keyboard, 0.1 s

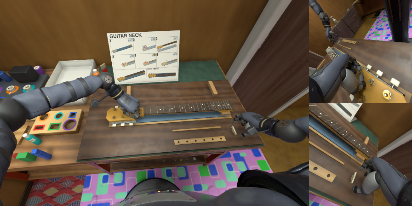R 407 586 278, 0 100 0, -7 0 100, 36, tips 15 11 125, 15 82 126, 6 43 74, -10 40 66, -22 39 60. L -115 587 339, 2 100 -1, -90 2 44, 4, tips 17 -32 107, 19 -58 109, 6 -44 74, -10 -40 66, -21 -39 60. Base. Head -9 54. Camera 1492, 0 81 59, 100 0 0

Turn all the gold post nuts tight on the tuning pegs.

L> x4 thumb 1 -7 -3 index 2 4 -4 middle 0 0 -2 ring 0 0 -1 little 0 0 -2
